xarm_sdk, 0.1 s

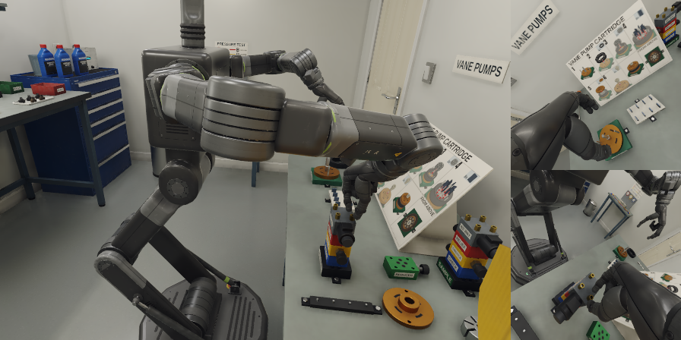R 420 -271 180, 1 0 -100, -32 95 0, 7, tips 14 30 124, 15 62 125, 7 44 66, -10 42 59, -22 41 54. L 413 189 247, 0 0 -100, -100 2 0, 72, tips 15 -3 125, 23 -90 126, 6 -91 126, -10 -40 66, -22 -39 59. Base. Camera 245 -865 530, -7 91 -41, 99 9 4
right.set_servo_cartesian([420.0, -271.1, 179.8, -179.9, 0.4, -161.4])
right.set_gripper_position(66)
right.move_thumb(13.9, 30.4, 124.2)
right.move_index(15.3, 61.8, 125.4)
right.move_middle(6.9, 44.0, 65.9)
right.move_ring(-10.4, 41.8, 58.7)
right.move_little(-22.2, 40.6, 53.6)
left.set_servo_cartesian([413.4, 189.2, 247.2, -179.8, 0.0, -91.0])
left.set_gripper_position(642)
left.move_thumb(14.8, -2.9, 124.6)
left.move_index(23.3, -90.3, 125.6)
left.move_middle(5.9, -90.5, 125.6)
left.move_ring(-10.0, -40.1, 65.9)
left.move_little(-21.5, -39.3, 59.1)
base.move(0.0, 0.0, 0.0)

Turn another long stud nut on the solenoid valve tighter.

right.set_servo_cartesian([410.6, -270.6, 188.7, -179.4, 0.3, -141.1])
right.set_gripper_position(70)
right.move_thumb(14.1, 29.8, 124.2)
right.move_index(15.2, 62.3, 125.4)
right.move_middle(5.9, 44.1, 69.2)
right.move_ring(-10.4, 40.7, 62.9)
right.move_little(-21.1, 39.4, 57.5)
left.set_servo_cartesian([413.5, 189.1, 247.1, -179.8, 0.0, -91.0])
left.set_gripper_position(643)
left.move_thumb(14.9, -2.3, 124.5)
left.move_index(23.3, -90.6, 125.6)
left.move_middle(5.9, -90.7, 125.7)
left.move_ring(-10.1, -40.0, 65.7)
left.move_little(-21.0, -39.4, 58.9)
base.move(-0.1, -0.1, 0.0)
